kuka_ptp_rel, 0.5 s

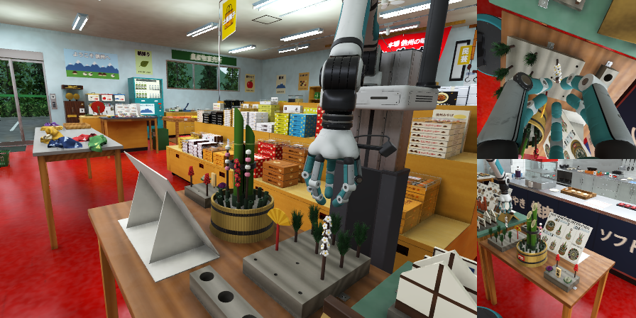R joints -26 55 85 -1 41 63, 600 264 990, -1 -1 -100, 81 -59 0, 33, tips 0 -24 146, 23 -8 147, 15 20 146, -14 20 146, -23 -7 146. Torso joints 887. Base. Camera 1084 580 1190, -58 -78 -22, -80 59 2

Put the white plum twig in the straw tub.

PTP_REL {A1 -0.25, A2 1.33, A3 -0.53, A4 0.44, A5 -1.03, A6 -0.05}
GRIP(32.8)
